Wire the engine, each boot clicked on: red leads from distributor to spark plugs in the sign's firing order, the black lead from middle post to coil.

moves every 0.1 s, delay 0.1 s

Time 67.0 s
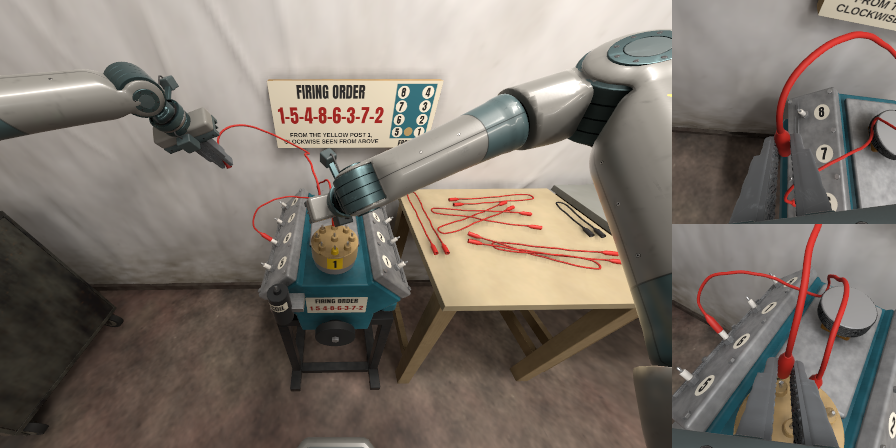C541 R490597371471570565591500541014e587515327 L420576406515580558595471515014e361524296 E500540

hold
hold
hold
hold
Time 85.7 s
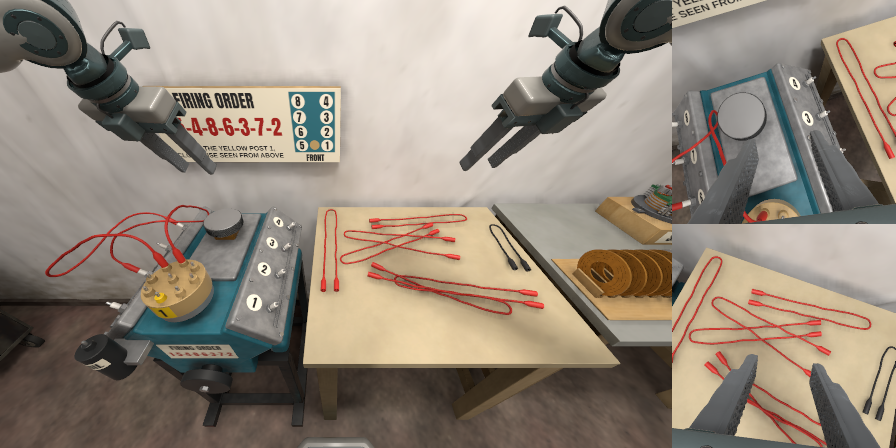C541 R574555360491588546598500521056e646509276 L426559363511588546598498482056e354513279 E500540

R488508497496501499500 L499502498499499500500
R472517494491502498500 L496506497499498500500
R453529492486503497500 L493509496498497501500
R440537491482504497500e448477552 L492512496498497501500
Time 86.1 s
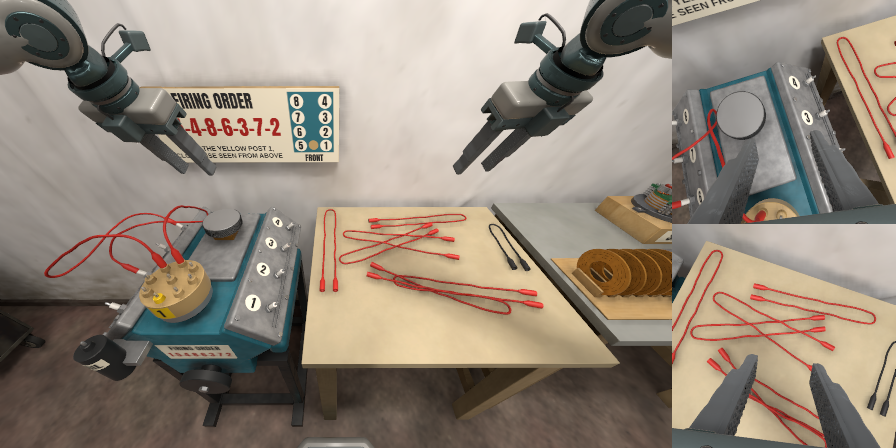C541 R567559359493591540598500519056e640506282 L425560362510589545599498483056e353514279 E500540

R433542490479505497500e439479558 L492513496497496501500
R431544488478506497500e432484561 L492514496497496501500
R430544487478506497500e429493562 L492514495497495501500
R429544487478505497500e427502561 L492515495497495501500
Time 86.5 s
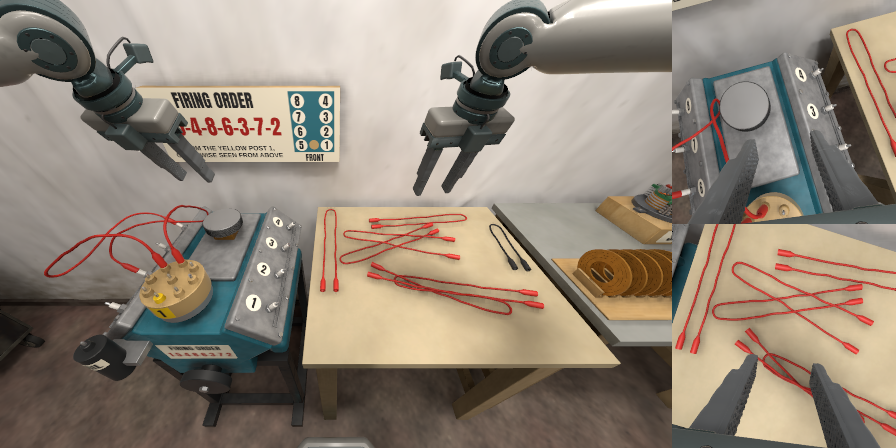C541 R547573356498598518599500513056e621500300 L423564361507590543599498488056e353515279 E500540

R429544487478505498500e426510558 L492515494497495501500
R429544487477505499500e425519556 L492515495497496501500
R430545487477506499500e426527552 L492514495497496501500
R431547487476505499500e427537550 L493513495497496501500
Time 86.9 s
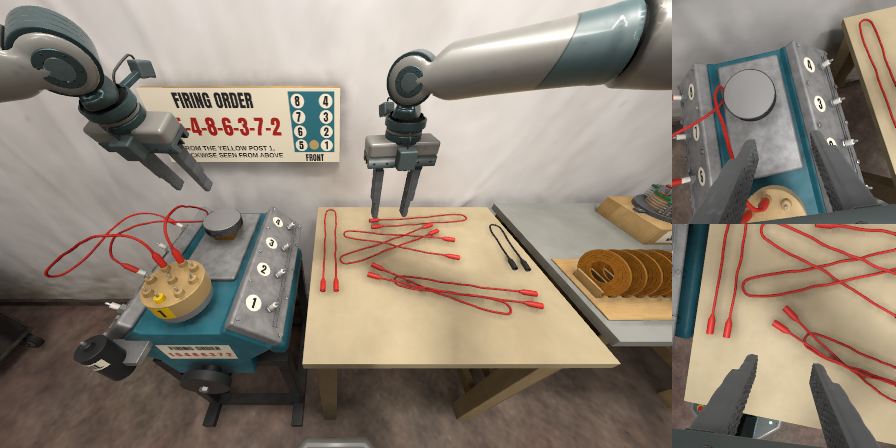C541 R525587353501600494600499507056e598504317 L420569360504592540600499493056e352516279 E500540

R436551487474505499500e429549547 L494512495497496501500
R443557487472504500500e433562544 L495511496497496501500
R455563487469504500500e439575540 L496510496497497500500
R466567488468503500500e444584534 L496509497498497500500
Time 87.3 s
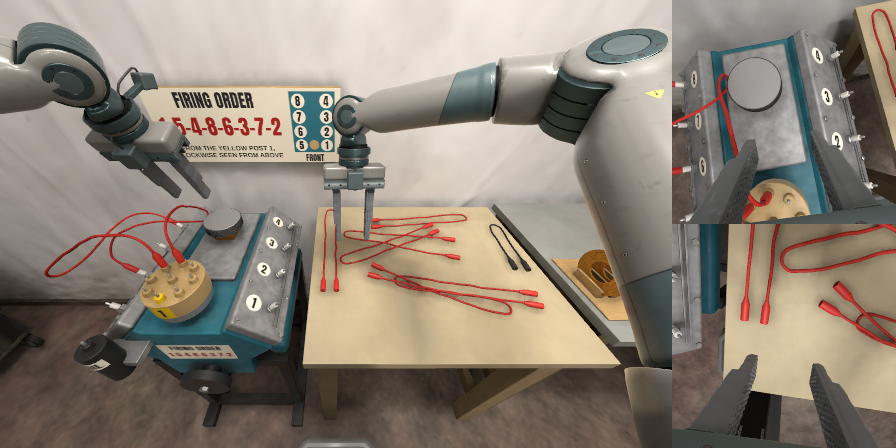C541 R506603349502593464600499503056e577520331 L418573359501593537600500497056e352517279 E500540

R479565489469502500500e452585526 L497508496498497500500
R488559490472501501500e460578517 L497508496498497501500
R495548492477501501500e466568511 L497507496
R499537493483500501500 L497506497498498501500
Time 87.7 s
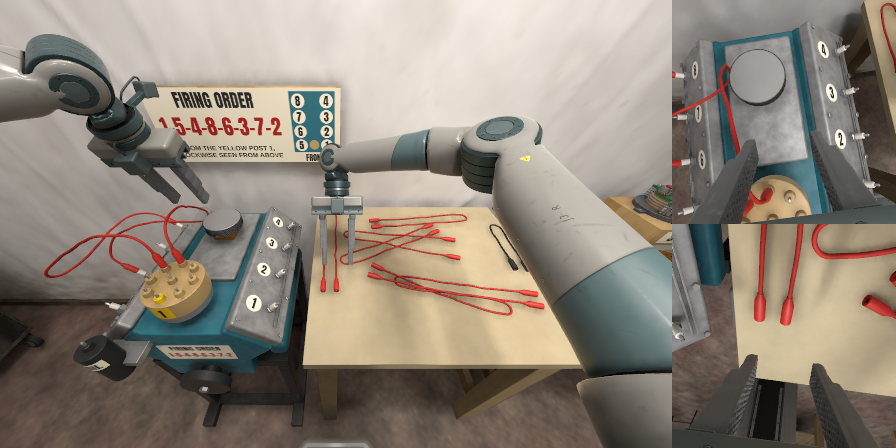C541 R501623346501577436600500501056e564545338 L417577358500594535600500500056e352518279 E500540

R500524495489500500500 L498504497
hold
hold
hold
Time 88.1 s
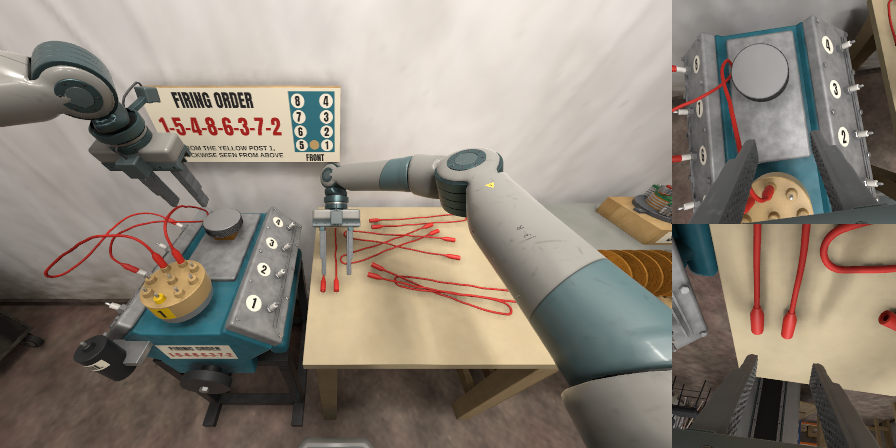C541 R500629346501571429600500501056e560554338 L416578358499594534600500501056e352519279 E500540

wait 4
R502499499 L502498499
hold
hold
R501510498501500501469
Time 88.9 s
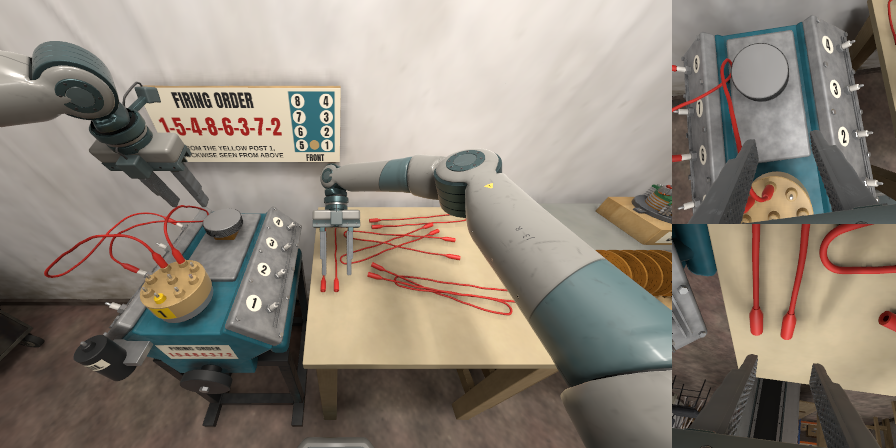C541 R500629346501571429600500501056e560554339 L416578358499594534600500501056e352518279 E500540

R501520497502500501500
R501529496 L501499499
R501530497
R501527497
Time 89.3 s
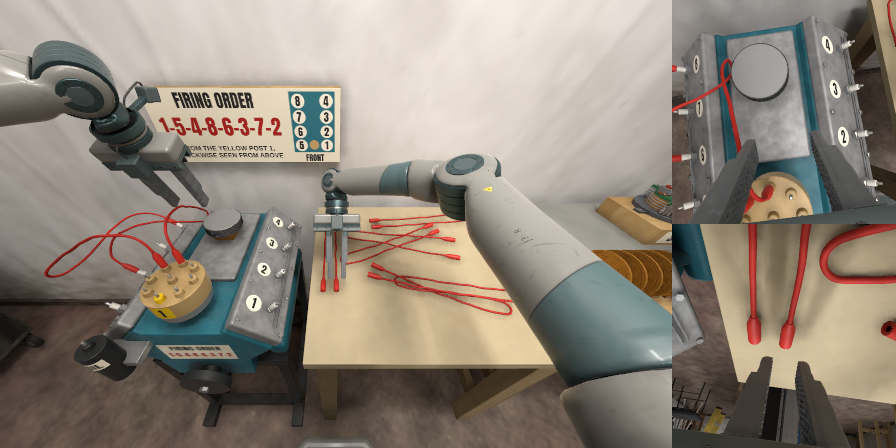C541 R501635345500572430600500501025e560558339 L416578358499594534600500501056e352518279 E500540

R501521498
R501515499
R501509499
hold
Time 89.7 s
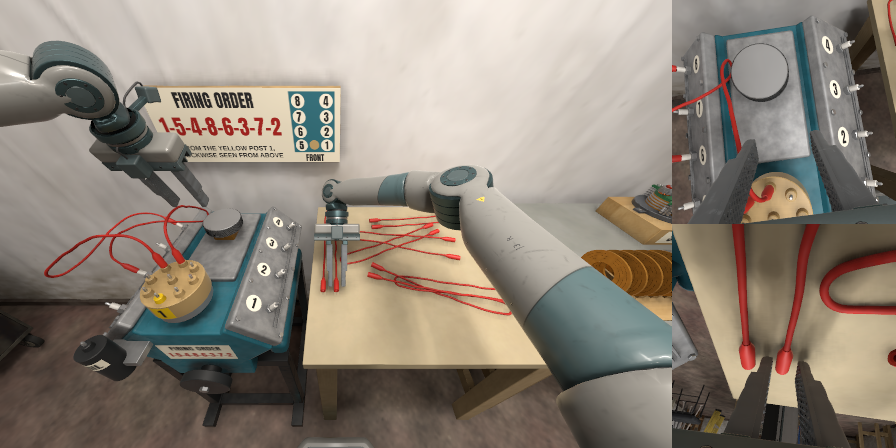C541 R501642345500572430600501501025e559562338 L416578358499594534600500501056e352518279 E500540

R500502499501500500475
hold
hold
hold
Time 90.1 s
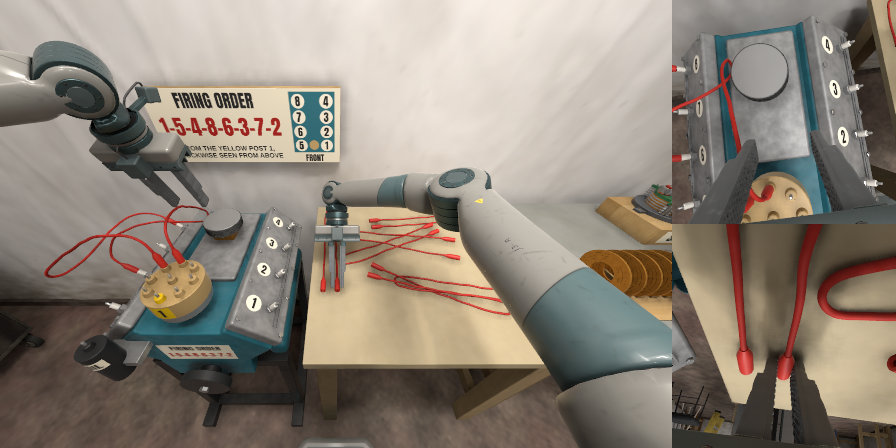C541 R501642345501572431600500501014e559562339 L416578358499594534600500501056e352518280 E500540

R500498498
R501485498e501489501
R505468499503500500500e511474501
R516449501508500500500e527452499
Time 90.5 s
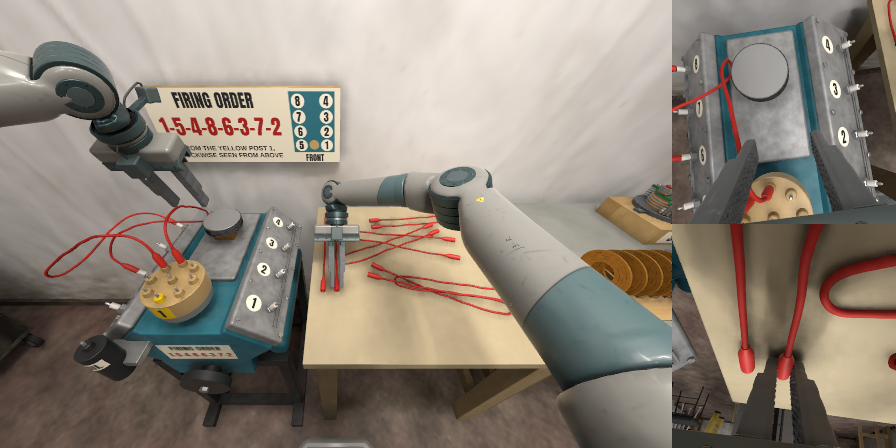C541 R501639345500573431600500501014e560559338 L416578358499594534600500501056e352518279 E500540

R530439502513500500500e544438495
R550444502514500501500e561438489
R566455502514500501500 L505499498
R578468501511500500500 L517504498496500500500
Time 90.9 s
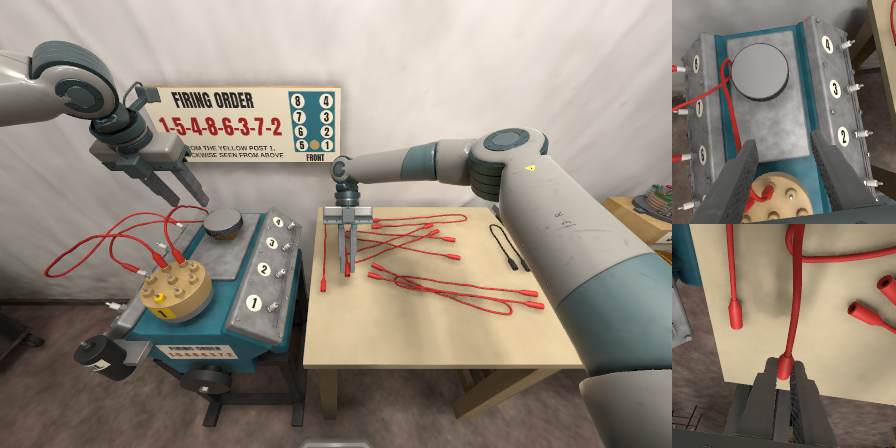C541 R513623346500582442600500501014e578540336 L416578358499594534600500501056e352518280 E500540

R584477502509500500500e574472475 L534510497492500500500
R584483501507500500500e569480473 L553516495487500500500
R581487501506500500500e563485472 L567521493483500500500
R571489500505500500500e553490474 L577523492480500500500
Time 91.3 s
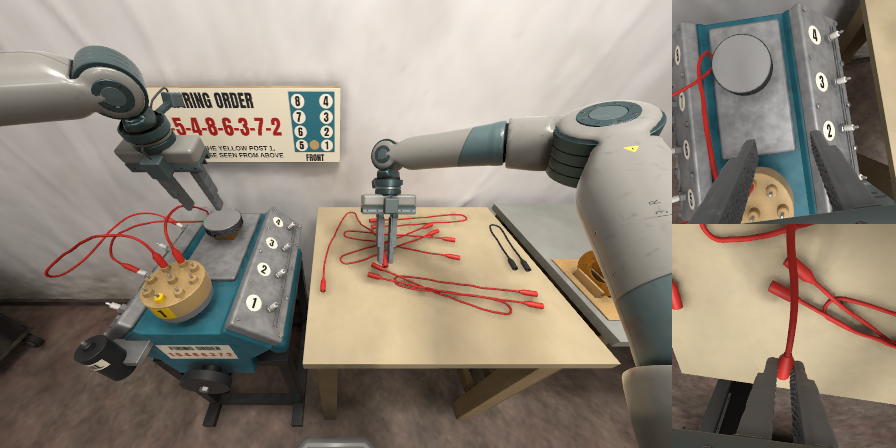C541 R538616347499587450600501501014e601532328 L429582357499597523600500501056e361514290 E500540

R559491500504500499500e542492477 L581525491479500500500
R538494499503500499500 L583525491479500499500
R521496499 L583525491479500499500e575503560
L582525491479500499500e576510556
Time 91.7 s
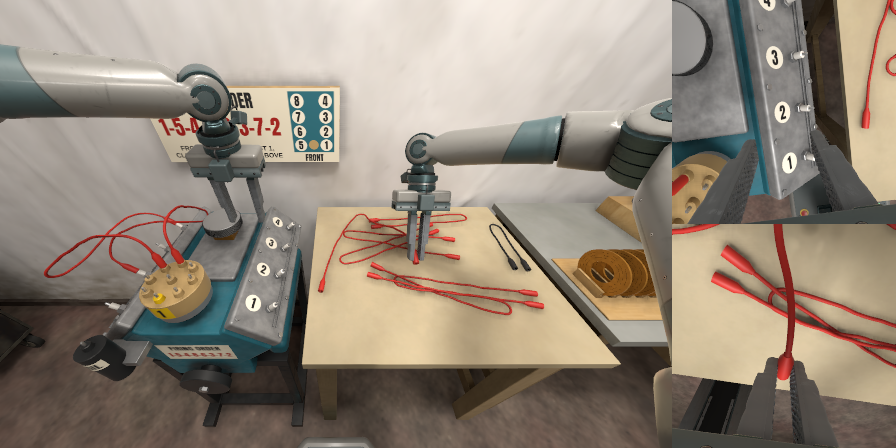C541 R552614347500589454600501501014e611530321 L453590355499600500600501501056e382511310 E500540

L581527491478500499500e579518553
L578533490475500499500e579532551
L572541489472500499500e577546548
L560552488469500499500e573563545
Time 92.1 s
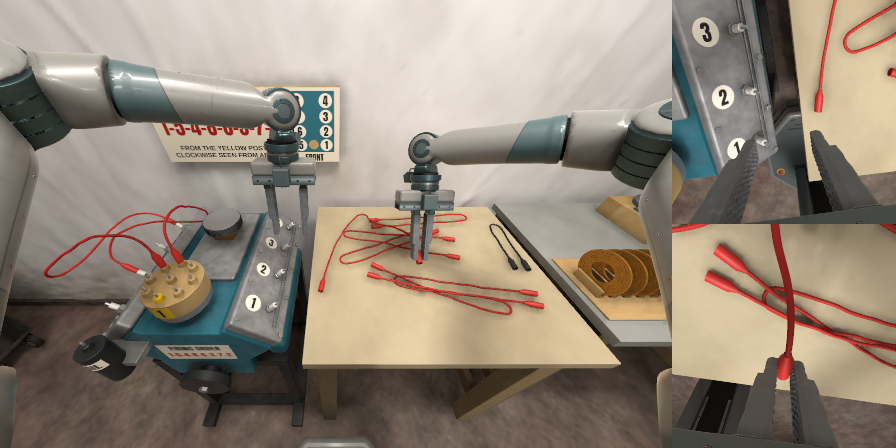C541 R553614347500589454600500501014e611529321 L478599352499597474600501501056e406518326 E500540

L546560488467500499500e566576538
L530562489468500498500e555580529
L517559490471500498500e546576520
L507549492476500499500
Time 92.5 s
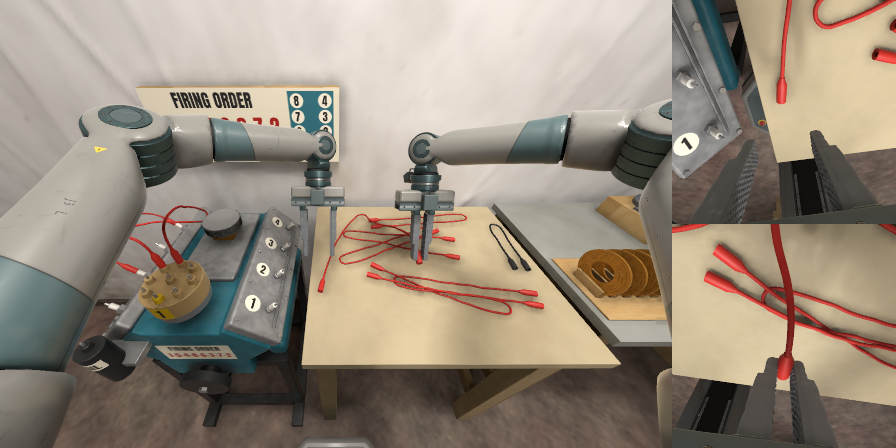C541 R553614347500589454600500501014e611529321 L490618349500582443600500501056e424541336 E500540

L502539493482500499500
L500525495488500500500
hold
R499499499 L500504498498500500500
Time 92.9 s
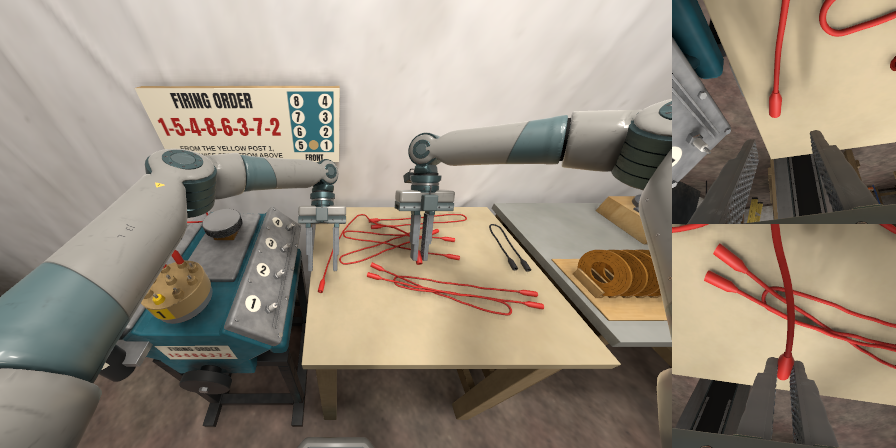C541 R553615347500589454600500501014e612529321 L491628348501571430600500501056e431553338 E500540

hold
L499500499
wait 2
L499499499
R499499499 L498499499
R498499499 L497499499
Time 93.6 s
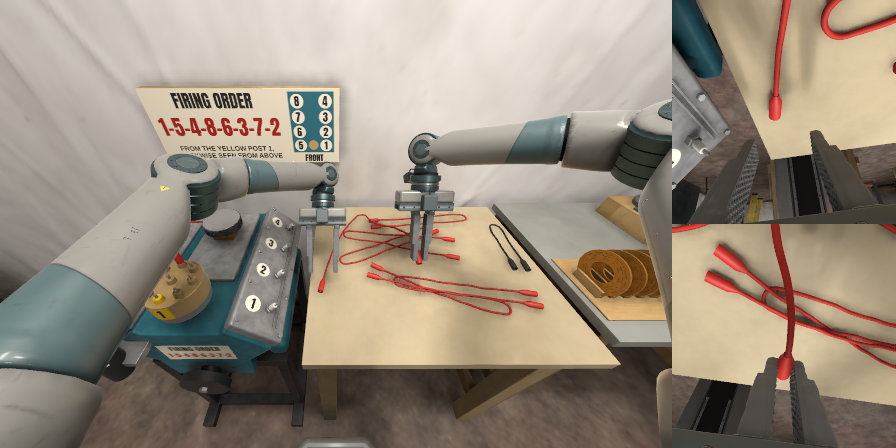C541 R553615347500589454600500501014e611529321 L491629348501571429600500501056e432555338 E500540

hold
hold
hold
hold
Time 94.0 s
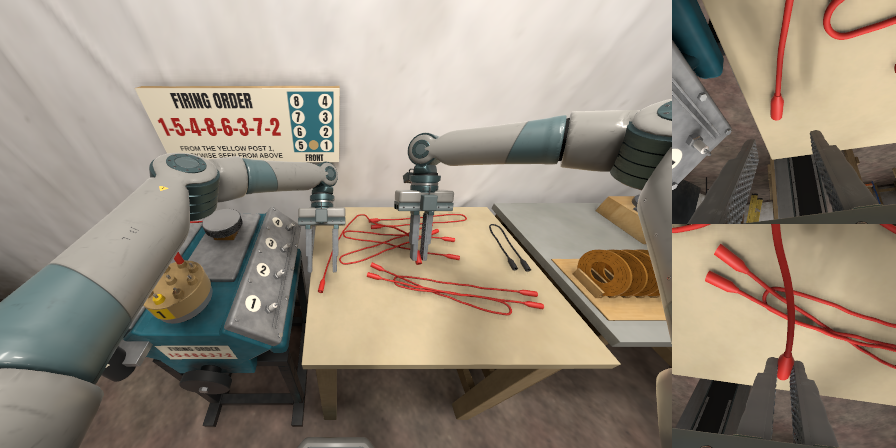C541 R553615347500589454600500501014e611529321 L490629348501571429600500501056e431555338 E500540

L499504497501504500469
L498510495501509500500
L497515492501513500500
L497518491502514500500
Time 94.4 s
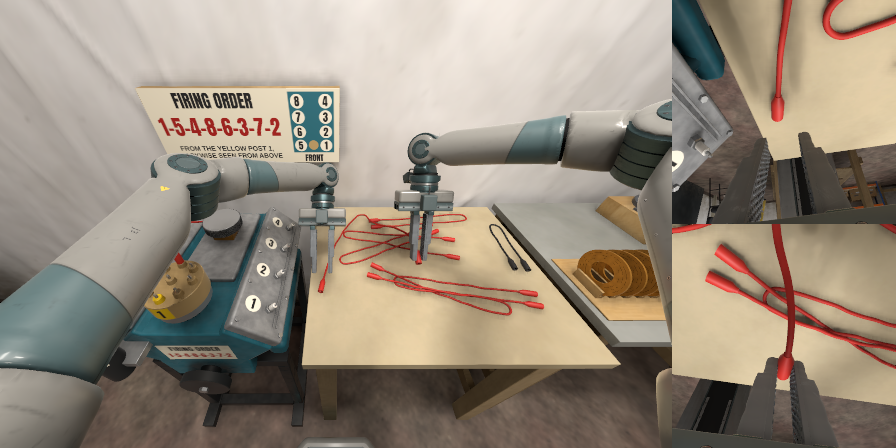C541 R553615347500589454600500501014e611529321 L490631347497571430600500496025e433556338 E500540

L497522491502511500500
L497525491501507500500
L498525493
L499521495e508515500
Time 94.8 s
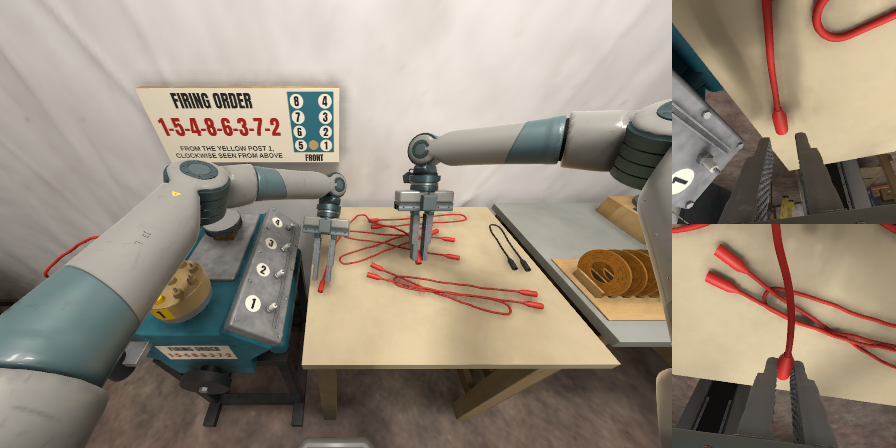C541 R553615347500589454600500501014e611529321 L489638345489572432599500485025e435560338 E500540

L499515498e508508500
L499509498e506505500
L499504499e505503500
L499501499501500500475e502505500
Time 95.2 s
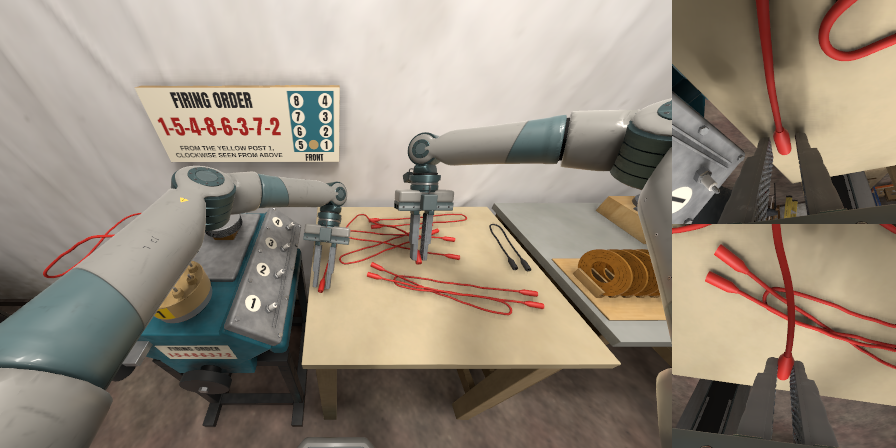C541 R553614347500589454600500501014e611529321 L489642344489572431599500484025e437561338 E500540

Le502505500
R499499499 L499501499
L499501499500500500500
R499497499501500500500 L499498499
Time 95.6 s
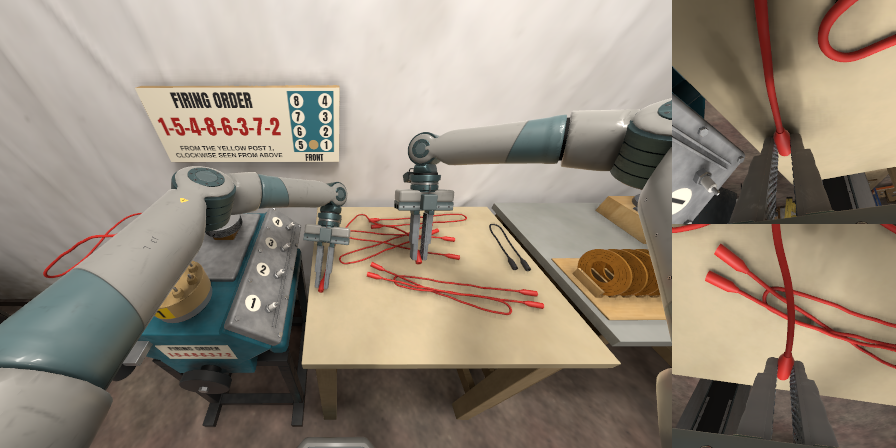C541 R553614347500589454600500501014e611529321 L489642344489572432599500484014e436562338 E500540

R499489500504499500500 L498486499503500499500
R499479502508498500500 L497470501507500499500
R499466503512497500500 L495450503517501497500e469444497
R499456504515496501500 L493437506526501495500e458425492
